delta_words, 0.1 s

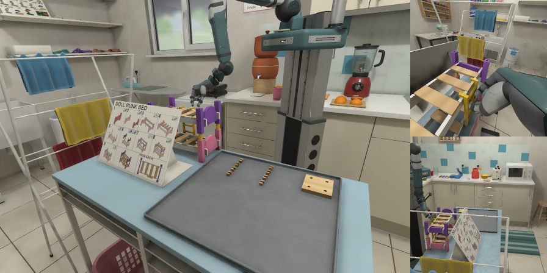R -58 243 1060, -27 83 -49, -87 2 50, 8, tips 15 31 125, 15 64 126, 6 43 74. Base. Camera 462, -2 37 93, 100 4 0

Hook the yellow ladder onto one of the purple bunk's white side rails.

R right 24 down 18 away 4 tipaway 0 close 1t500500500i500499500m500500500 B500500500
